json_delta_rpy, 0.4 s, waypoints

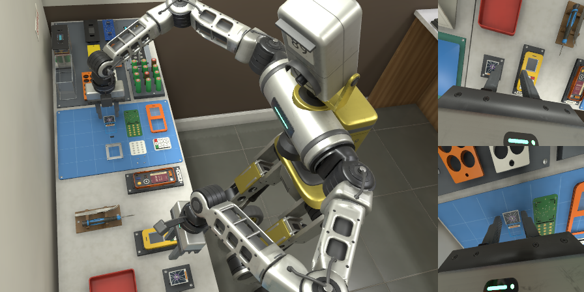R 498 -363 24, 0 0 -100, -100 9 0, 42. L 438 164 94, 34 -3 -94, -8 -100 0, 40. Base. Camera 572 534 1006, -30 -54 -78, -93 34 12

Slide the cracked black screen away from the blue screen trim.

{"right": {"position": {"x": -0.4, "y": -0.5, "z": -12.6}, "rotation": {"roll": 0.1, "pitch": 0.0, "yaw": 0.0}}, "left": {"position": {"x": 0.2, "y": 0.0, "z": -0.2}}}
